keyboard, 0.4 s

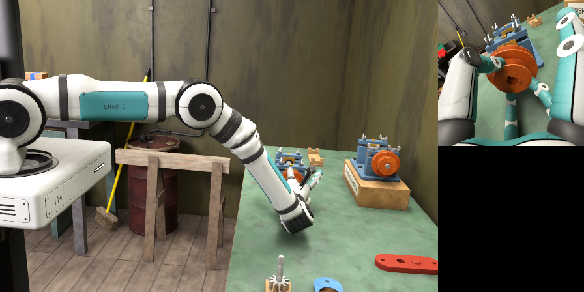R 246 464 1207, 12 3 99, 18 98 -5, 45, tips 0 -26 143, 90 -29 145, 17 27 146, -19 26 146, -94 -30 144. Base. Camera 528, 1 28 96, 100 -4 0

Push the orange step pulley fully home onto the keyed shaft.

> a2 s2 x15
